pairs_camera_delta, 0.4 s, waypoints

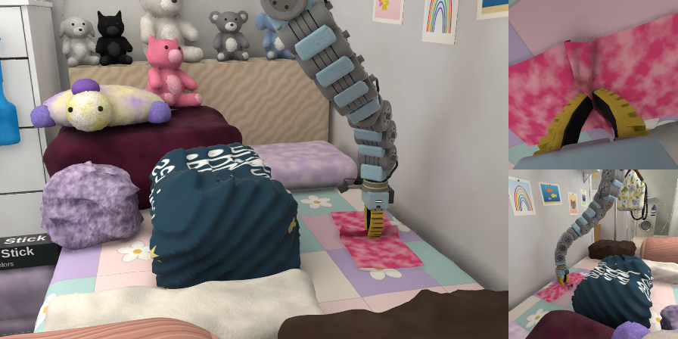R 318 176 1350, 2 95 30, -3 -30 95, 3. Base. Camera 578, -1 -95 -30

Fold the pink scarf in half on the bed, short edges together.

position x=+0 y=-1 z=-1 grip=-3
